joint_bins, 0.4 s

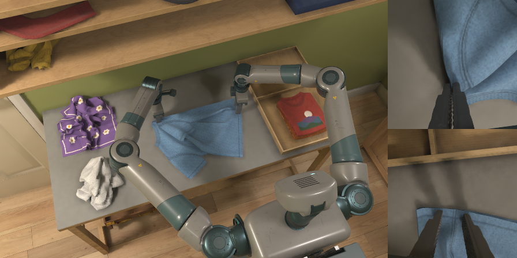R joints 106 19 -115 82 -72 73 -19, 680 -91 816, 0 0 -100, -97 24 0, 35. L joints 98 34 -104 71 100 -83 -54, 733 288 818, -1 0 -100, -100 0 1, 4. Torso joints 553. Base. Camera -106 368 2191, 47 -14 -87, -30 -95 -1

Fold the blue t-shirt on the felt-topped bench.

127 128 128 128 127 127 128 63 128 128 128 128 128 128 128 4 128 128 128 128
